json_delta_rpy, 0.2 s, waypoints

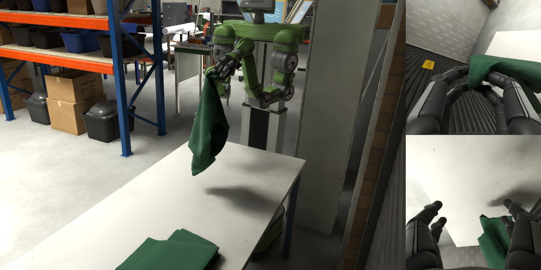R 397 -67 1036, 30 10 -95, -17 98 5, 114, tips 18 -66 147, 18 64 148, -18 64 148, -18 -64 148. L 593 137 1358, 93 5 -37, -30 -47 -83, 1, tips 18 10 144, 18 -7 144, -18 -9 144, -18 7 143. Base. Camera 1730 977 1702, -71 -57 -41, -63 78 1

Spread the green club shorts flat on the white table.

{"right": {"position": {"x": 5.8, "y": 9.6, "z": 4.3}, "rotation": {"roll": 1.5, "pitch": -5.1, "yaw": 2.5}, "grip": 0.87, "thumb": {"thumb_x": 0.0, "thumb_y": 2.9, "thumb_z": -0.2}, "index": {"index_x": 0.0, "index_y": 0.8, "index_z": -1.2}, "middle": {"middle_x": 0.0, "middle_y": 0.8, "middle_z": -1.2}, "ring": {"ring_x": 0.0, "ring_y": -0.8, "ring_z": -1.2}}, "left": {"position": {"x": 9.9, "y": -9.7, "z": -0.3}, "rotation": {"roll": -0.2, "pitch": 0.1, "yaw": 0.7}, "grip": 0.00, "thumb": {"thumb_x": 0.1, "thumb_y": -23.4, "thumb_z": -13.9}, "index": {"index_x": 0.0, "index_y": 34.0, "index_z": -23.2}, "middle": {"middle_x": 0.0, "middle_y": 33.8, "middle_z": -22.7}, "ring": {"ring_x": 0.0, "ring_y": -31.3, "ring_z": -20.3}}}
